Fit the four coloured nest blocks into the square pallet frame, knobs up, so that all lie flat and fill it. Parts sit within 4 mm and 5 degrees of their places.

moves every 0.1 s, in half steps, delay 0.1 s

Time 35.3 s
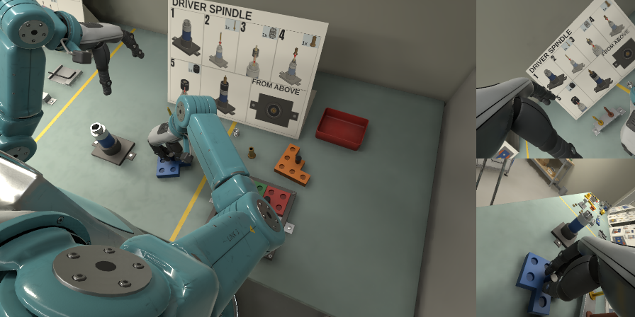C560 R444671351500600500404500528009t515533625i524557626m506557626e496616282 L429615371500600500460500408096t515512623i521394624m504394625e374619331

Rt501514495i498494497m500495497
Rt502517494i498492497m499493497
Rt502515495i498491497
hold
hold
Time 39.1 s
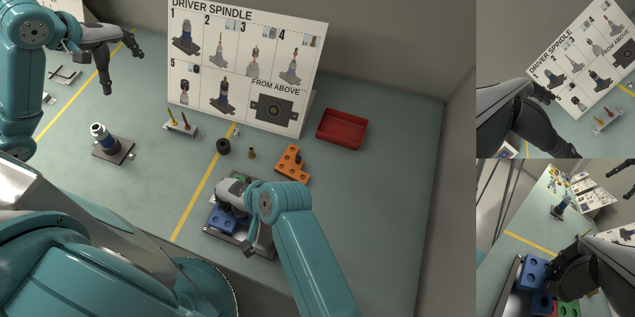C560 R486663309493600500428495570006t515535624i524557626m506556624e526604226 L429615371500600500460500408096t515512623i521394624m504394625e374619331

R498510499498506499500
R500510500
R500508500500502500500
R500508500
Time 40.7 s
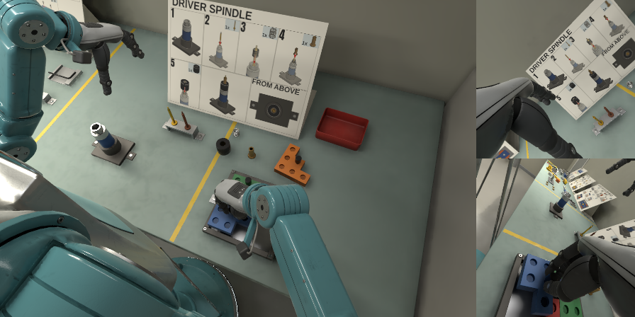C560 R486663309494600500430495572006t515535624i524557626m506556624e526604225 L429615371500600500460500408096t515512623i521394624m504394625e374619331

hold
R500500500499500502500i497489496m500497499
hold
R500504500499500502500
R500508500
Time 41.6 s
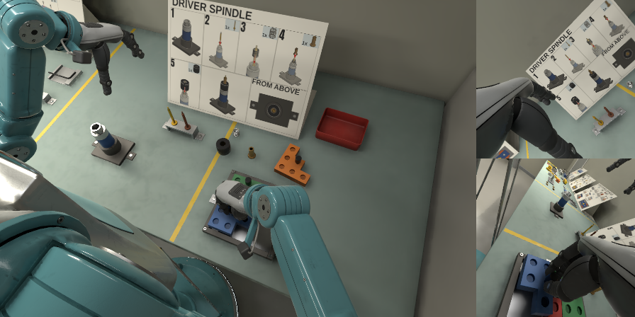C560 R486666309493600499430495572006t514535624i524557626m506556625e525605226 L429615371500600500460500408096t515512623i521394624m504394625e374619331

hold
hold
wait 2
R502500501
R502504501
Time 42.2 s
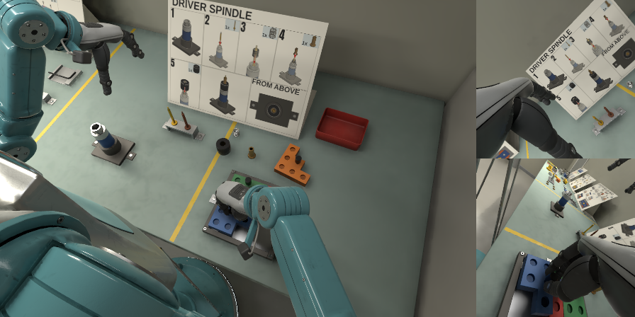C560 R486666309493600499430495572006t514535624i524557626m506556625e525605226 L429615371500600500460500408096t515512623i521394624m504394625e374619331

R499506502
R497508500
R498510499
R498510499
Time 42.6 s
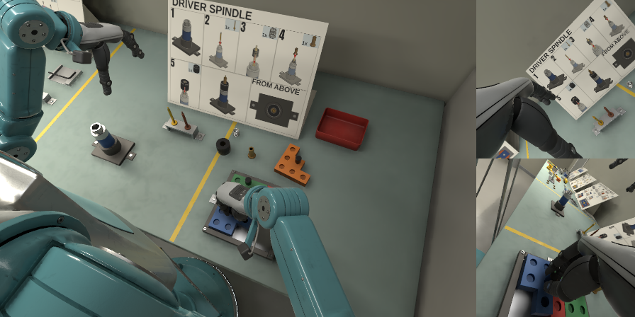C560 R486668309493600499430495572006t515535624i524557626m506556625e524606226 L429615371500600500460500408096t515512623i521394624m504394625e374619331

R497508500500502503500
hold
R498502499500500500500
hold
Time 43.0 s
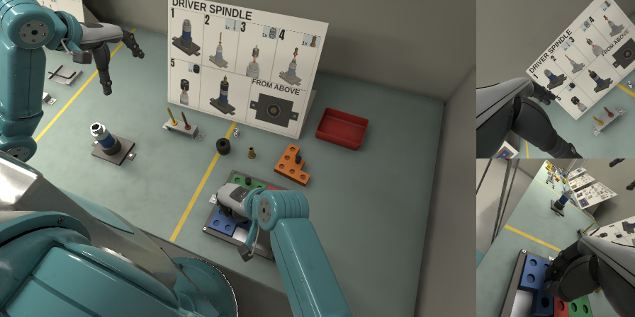C560 R485669309492600500431495572006t514535624i524557626m506556625e524606226 L429615371500600500460500408096t515512623i521394624m504394625e374619331

hold
R500502500t502511497i498492497m500497499
Rt501504499i499497499m500499500
Rt500499500i500501500m500501500
Rt500499500i500501500m500502500
Rt500498500i500502500m500502500
Rt500498500i500502500m500503500
Rt500494500i500507500m500507500
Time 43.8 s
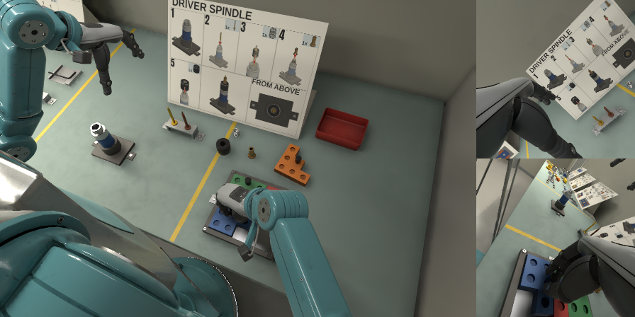C560 R485669309492600499431495572012t514532624i524560626m506559625e524606226 L429615371500600500460500408096t515512623i521394624m504394625e373619331

Rt501491500i500511499m500513500
Rt501493500i500509500m500510501
R500500500i500505500
hold
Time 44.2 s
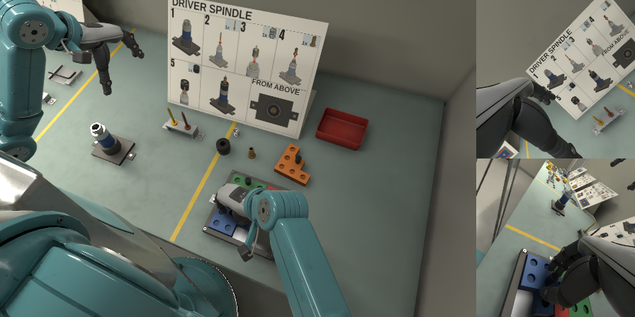C560 R485669309492600499431495572030t515524624i524570626m506570625e524607226 L429615371500600500460500408096t515512623i521394624m504394625e374619331

hold
R500498500m501500500
R500490500
R500478500
R500464500500506500500
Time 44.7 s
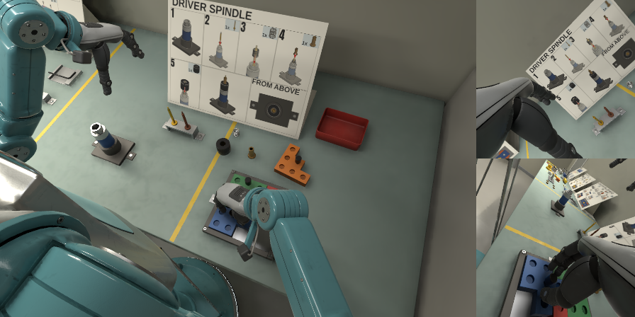C560 R485666309492600500431495572031t515524624i524570626m507570625e524606226 L429615371500600500460500408096t515512623i521394624m504394625e374619331

R503454503500512500500e504492488
R522460520500520497500
R544474541500526497500
R559482555500530497500
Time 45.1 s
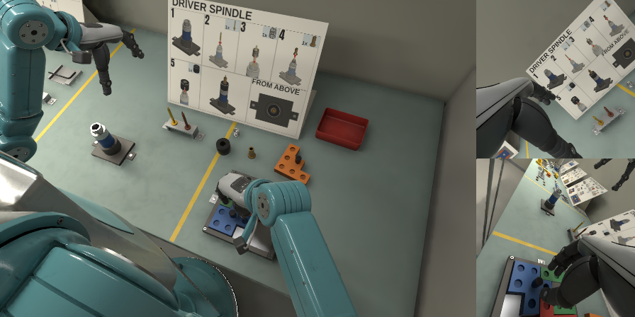C560 R492659314493600501443496582031t515524624i524570626m507570625e525605226 L429615371500600500460500408096t515512623i521394624m504394625e374619331

R563486556500534497500
R565488557501534496500
R563492556499534494500
R563494558498534496500
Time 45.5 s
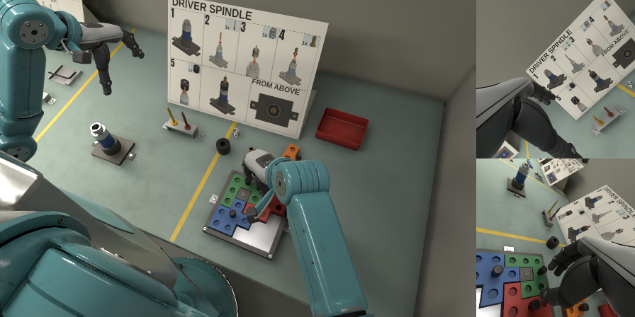C560 R505657327496600501466498594031t515524624i524570626m507570625e525608232 L429615371500600500460500408096t515512623i521394624m504394625e374619331

R563498558500534497500
R563504556501534496500
R561508554499534494500
R557510551498530496500
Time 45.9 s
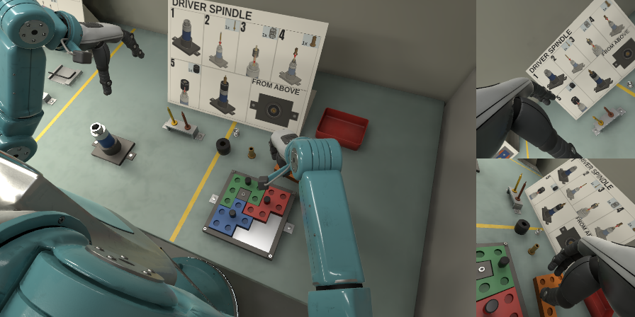C560 R517657337499600501487499599031t515524624i524570626m507570625e523611241 L429615371500600500460500408096t515512623i521394624m504394625e374619331

R549510544500526497500
R538510533500520497500
R525508523500514497500
R513506513
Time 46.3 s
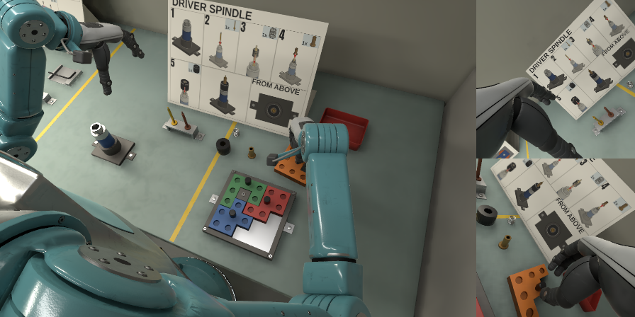C560 R526659345500600500503500600031t515524624i524570626m507570625e521613249 L429615371500600500460500408096t515512623i521394624m504394625e374619331

hold
hold
hold
R500516497
R500532497
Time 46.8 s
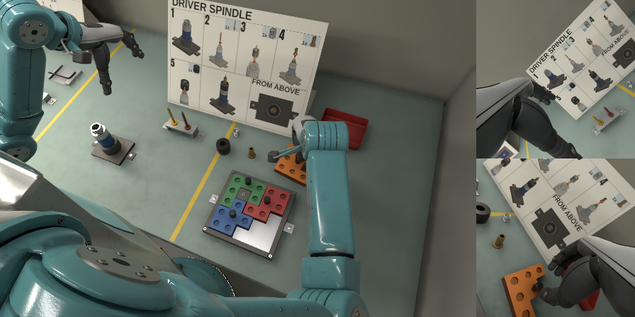C560 R526660345500600500503500600031t515524624i524570626m507570625e521613249 L429615371500600500460500408096t515512623i521394624m504394625e374619331

R500542497
R501542498
R500536500
R500524500
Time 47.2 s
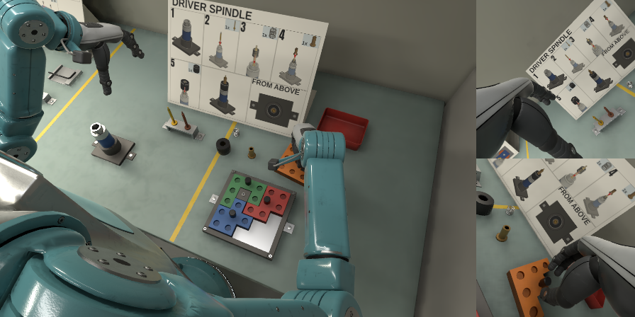C560 R527668345500600500503500600031t515524624i524570626m507570625e518614250 L429615371500600500460500408096t515512623i521394624m504394625e374619331

R500512500
hold
hold
hold
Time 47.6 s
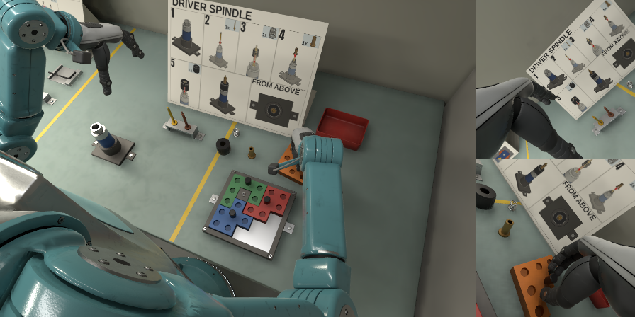C560 R526671345500600500503500600031t515524624i524570626m507570625e518615250 L429615371500600500460500408096t515512623i521394624m504394625e374619331

Rt500504500i500494500m500495500
hold
Rt500504500i500494500m500494500
Rt500504500i500494500m500494500
Ri500494500m500494500
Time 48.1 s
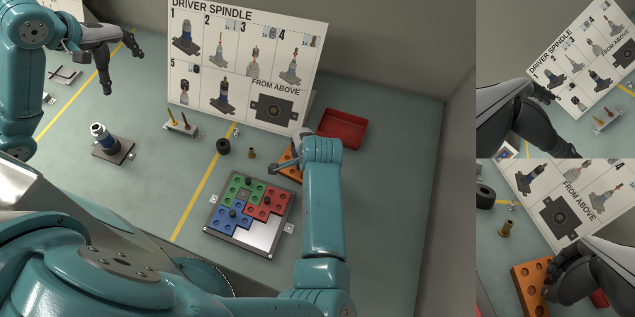C560 R526671345500600500503500600019t515528624i524563626m507563626e518615250 L429615371500600500460500408096t515512623i521394624m504394625e374619331

Rt500504501i500494500m500494500
Rt500504501i500494500m500494500
Rt500505500i500494500m500494500
Rt500502499i500496499m500499499
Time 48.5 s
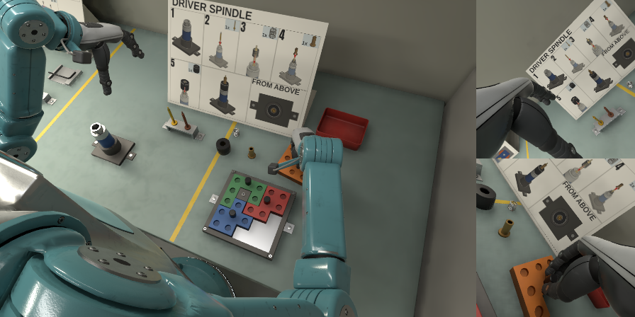C560 R526671345500600500503500600010t515532625i524556626m507557626e518615250 L429615371500600500460500408096t515512623i521394624m504394625e374619331

Rt501508497i499496498m499497498
Rt501514495i498495497m499495496
Rt502518494i498493497m499493497
Ri498492497
hold
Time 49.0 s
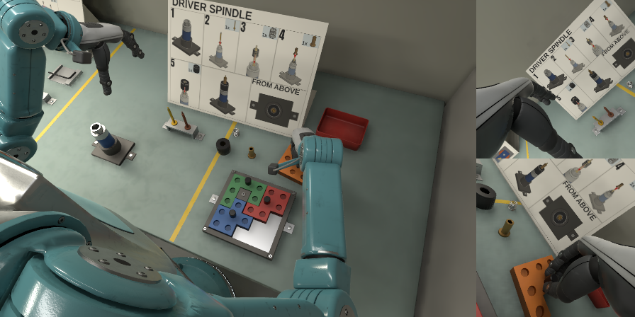C560 R526671345500600500503500600007t515534624i524556625m506556625e518615250 L429615371500600500460500408096t515512623i521394624m504394625e374619331

Rt502515495
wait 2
R500492500
R500482500
R500466500
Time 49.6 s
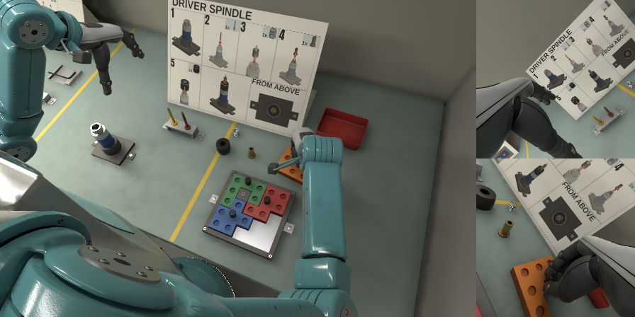C560 R526668345500600500503500600007t515534624i524556625m506556625e518614250 L429615371500600500460500408096t515512623i521394624m504394625e374619331

R500454500
R500448500
R500448500
R500458500
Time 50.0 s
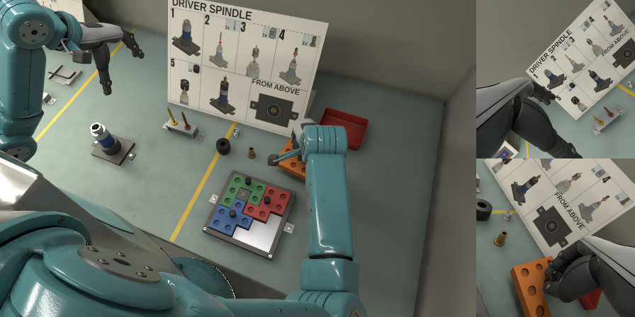C560 R526659345501600500503500600006t515534624i524556625m506556625e521612249 L429615371500600500460500408096t515512623i521394624m504394625e374619331

R500472500
R500486500
hold
hold
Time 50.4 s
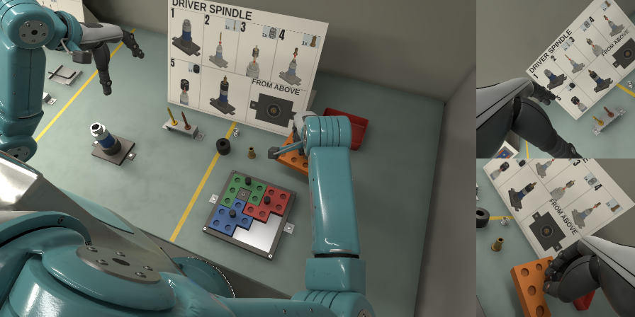C560 R526655345500600500503500600006t515534624i524556625m506556625e522612249 L429615371500600500460500408096t515512623i521394624m504394625e374619331

hold
R495496493500494500500
R490494487500484500500e505496491
R488492480499476502500
R486490476500470503500
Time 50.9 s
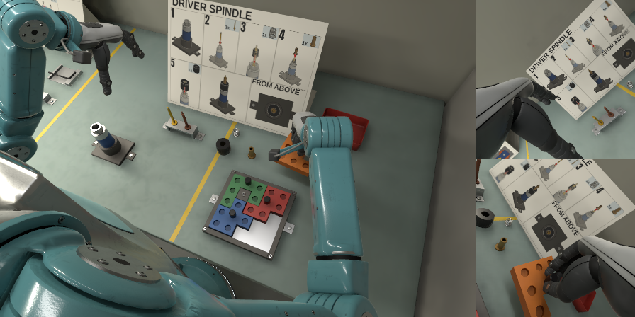C560 R525654343500600500495500600006t515534624i524556625m506556625e524610247 L429615371500600500460500409096t515512623i521394624m504394625e374619331

R481490472502466501500
R481490469502464501500
R479490468499464502500
R481490469499462502500t501515495i497491496
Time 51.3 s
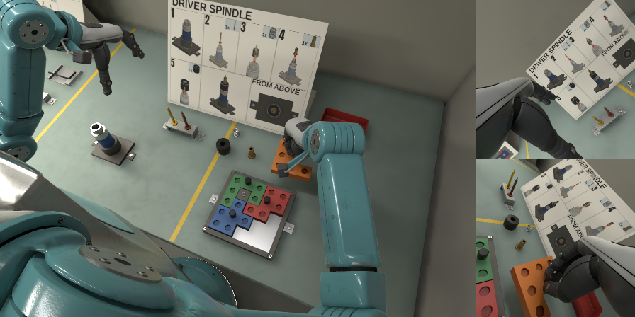C560 R521652336500600501468499595006t515534624i524556625m506556625e528606242 L429615371500600500460500409096t515512623i521394624m504394625e374619331

R481492469500462503500
R481492469500462503500
R479494468499464502500
R479494468499464502500
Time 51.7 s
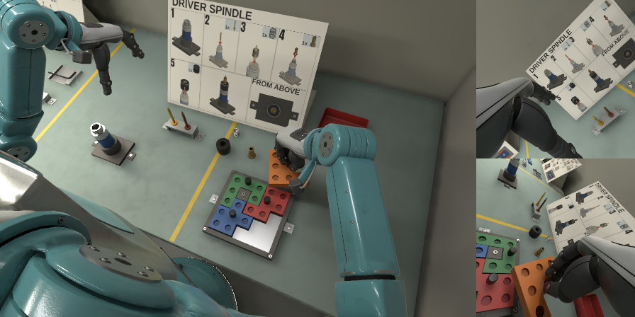C560 R516651329499600501443499582007t515534624i523556625m506556625e531603240 L429615371500600500460500408096t515512623i521394624m504394625e374619331

R479496468499462502500
R479496468499462502500
R481498467499462502500
R479498468499464502500
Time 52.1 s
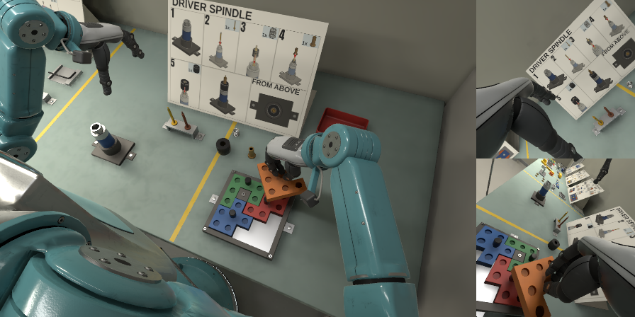C560 R513650323498600500425499566007t514534624i523556625m506556625e533601239 L429615371500600500460500408096t515512623i521394624m504394625e374619331

R479500468497464503500
R479502468497462503500
R481504469499462502500
R481504469499464502500
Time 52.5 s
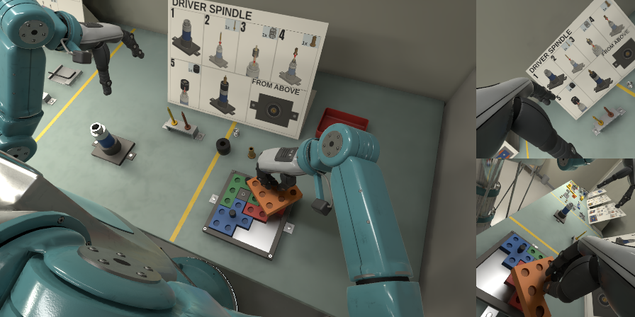C560 R508650316497600498409498542007t514534624i523556625m506556625e533600240 L429615371500600500460500408096t515512623i521394624m504394625e374619331

R479506468499464502500
R479508468499462502500
R480512471499462502500
R481512472499464502500
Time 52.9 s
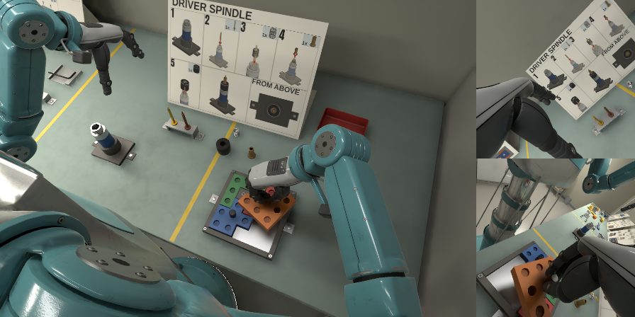C560 R504652310497600497401497516007t514534624i523556625m506556625e533600241 L429615371500600500460500408096t515512623i521394624m504394625e374619331

R483514473499466502500
R484516475500468500500
R487522482498476499500
R492528488498484499500
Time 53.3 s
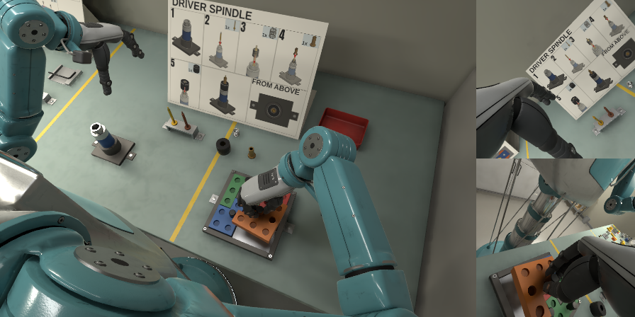C560 R500655304497600496400497491007t514534624i523556625m506556625e532601243 L429615371500600500460500408096t515512623i521394624m504394625e374619331

R497532495
R500530497500498500500
R498518499
hold
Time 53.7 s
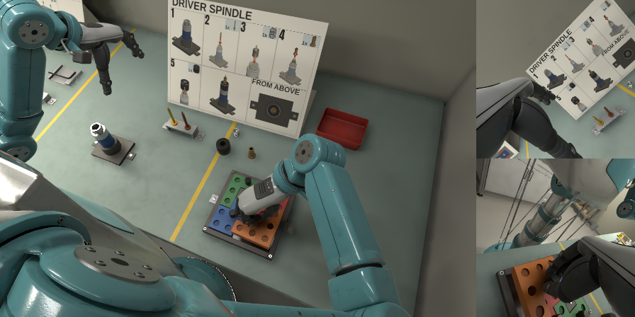C560 R499662303497600496401497486007t514534624i523556625m506556625e531603243 L429615371500600500460500408096t515512623i521394624m504394625e374619331

hold
Rt501514496
R500500500
R500504500500498500500
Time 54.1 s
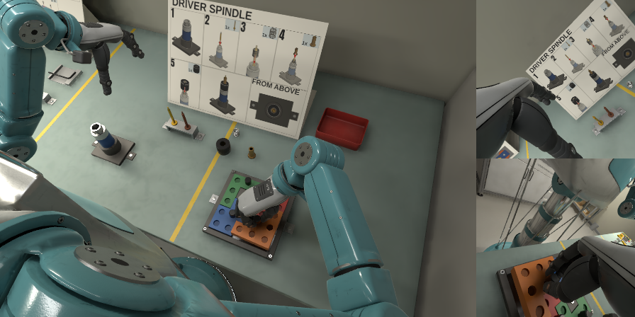C560 R499662303497600496401497486007t514534624i523556625m506556625e531603243 L429615371500600500460500408096t515512623i521394624m504394625e374619331

R498510499498496499500
R500510500
R500508500
R500508500
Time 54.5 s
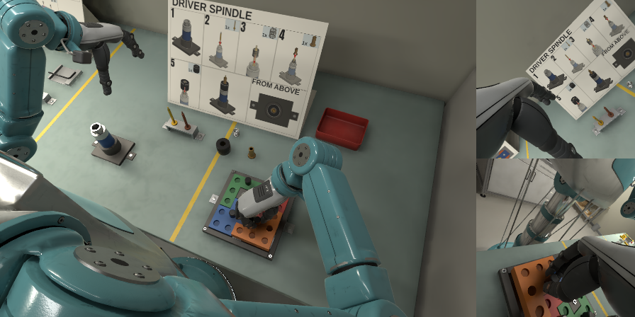C560 R499664303498600495401497485007t514534624i523556625m506556625e530604244 L429615371500600500460500408096t515512623i521394624m504394625e374619331

R498508499
R500506500
R500504500
R499502502
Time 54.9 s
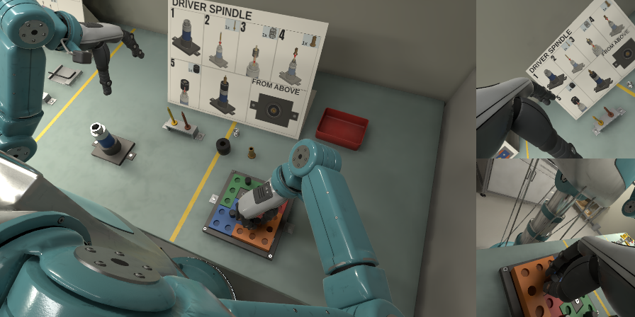C560 R499666303498600495401497485007t514534624i523556625m506556625e530605244 L429615371500600500460500408096t515512623i521394624m504394625e374619331

R499502502
R499504502
R499506502
R500508500
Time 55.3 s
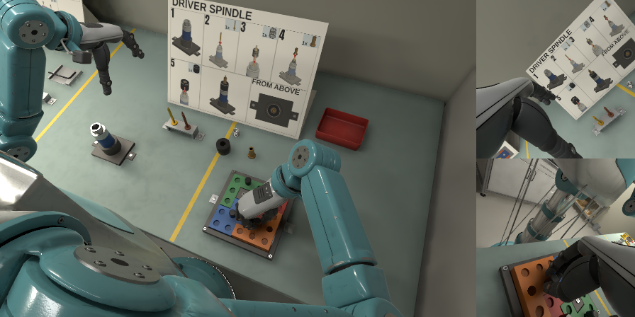C560 R499666303498600495401497485007t514534624i523556625m506556625e529605245 L429615371500600500460500408096t515512623i521394624m504394625e374619331

R501510498
R500510497
R501508498
hold
